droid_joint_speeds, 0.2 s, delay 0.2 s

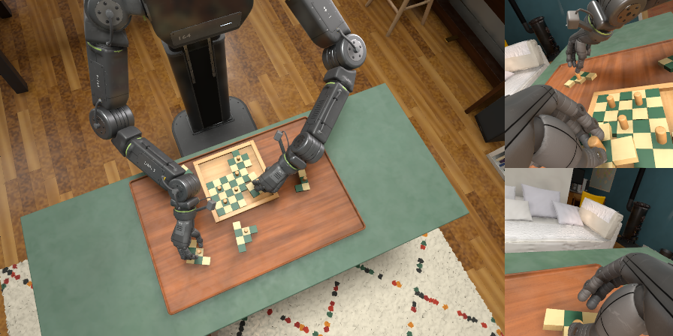R joints 21 26 -34 87 -16 -60 99, 616 -244 56, 49 16 -86, 63 -75 22, 22, tips 12 22 105, 20 57 105, 6 57 105, -8 34 56, -18 32 50. L joints 52 31 -73 84 92 -44 -18, 497 2 84, -25 -28 -93, -53 84 -12, 6, tips 13 -29 105, 21 -47 105, 5 -48 106, -8 -34 53, -18 -33 48. Torso joints 792. Base. Camera 742 -147 1008, -30 15 -94, 39 92 3

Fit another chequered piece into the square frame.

[0.00, 0.00, 0.00, 0.00, 0.00, 0.00, 0.00, 0.73, 0.000, 0.000, 0.000, 0.000, 0.000, 0.000, 0.000, 0.000, 0.000, 0.000, 0.000, 0.000, 0.000, 0.000, 0.000, 0.00, -0.01, 0.00, -0.01, 0.01, -0.01, -0.04, 1.00, 0.000, 0.000, 0.000, 0.000, 0.000, 0.000, 0.000, 0.000, 0.000, 0.000, 0.000, 0.000, 0.000, 0.000, 0.000, 0.000, 0.000, 0.000, 0.00]
